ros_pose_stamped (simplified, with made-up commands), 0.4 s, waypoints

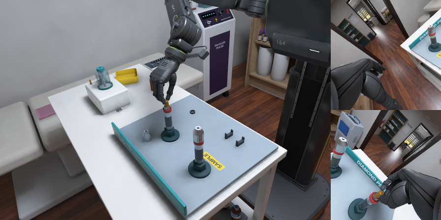R 590 -122 164, 10 2 -99, 99 13 10, 5, tips 11 31 104, 20 52 105, 5 45 104, -9 36 47, -18 35 43. L 483 303 244, 0 0 -100, -100 0 0, 81, tips 13 10 103, 18 -89 104, 3 -89 105, -11 -90 102, -24 -88 86. Base. Camera 898 385 540, -42 -70 -58, -82 57 -10
right_pose: {position: {x: 0.5903, y: -0.1222, z: 0.1642}, orientation: {x: 0.659, y: 0.750, z: 0.039, w: 0.033}}
right_gripper: {position: 0.0054}
right_thumb: {thumb_x: 0.0114, thumb_y: 0.0305, thumb_z: 0.1037}
right_index: {index_x: 0.0205, index_y: 0.0522, index_z: 0.1050}
right_middle: {middle_x: 0.0052, middle_y: 0.0448, middle_z: 0.1037}
right_ring: {ring_x: -0.0088, ring_y: 0.0362, ring_z: 0.0469}
right_little: {little_x: -0.0184, little_y: 0.0353, little_z: 0.0425}
left_pose: {position: {x: 0.4826, y: 0.3027, z: 0.2442}, orientation: {x: 0.708, y: -0.707, z: 0.000, w: 0.001}}
left_gripper: {position: 0.0806}
left_thumb: {thumb_x: 0.0126, thumb_y: 0.0103, thumb_z: 0.1033}
left_index: {index_x: 0.0178, index_y: -0.0890, index_z: 0.1043}
left_middle: {middle_x: 0.0033, middle_y: -0.0895, middle_z: 0.1053}
left_ring: {ring_x: -0.0106, ring_y: -0.0901, ring_z: 0.1021}
left_little: {little_x: -0.0237, little_y: -0.0879, little_z: 0.0857}
base: {forward: 0.0000, left: 0.0000, turn_left: 0.000}

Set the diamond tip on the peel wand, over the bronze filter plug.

right_pose: {position: {x: 0.6227, y: -0.1382, z: 0.1397}, orientation: {x: 0.489, y: 0.872, z: 0.022, w: 0.020}}
right_gripper: {position: 0.0337}
right_thumb: {thumb_x: 0.0123, thumb_y: 0.0149, thumb_z: 0.1037}
right_index: {index_x: 0.0202, index_y: 0.0667, index_z: 0.1050}
right_middle: {middle_x: 0.0053, middle_y: 0.0640, middle_z: 0.1046}
right_ring: {ring_x: -0.0083, ring_y: 0.0342, ring_z: 0.0510}
right_little: {little_x: -0.0179, little_y: 0.0333, little_z: 0.0461}
left_pose: {position: {x: 0.4820, y: 0.3026, z: 0.2445}, orientation: {x: 0.708, y: -0.707, z: 0.000, w: 0.001}}
base: {forward: 0.0000, left: -0.0002, turn_left: 0.000}
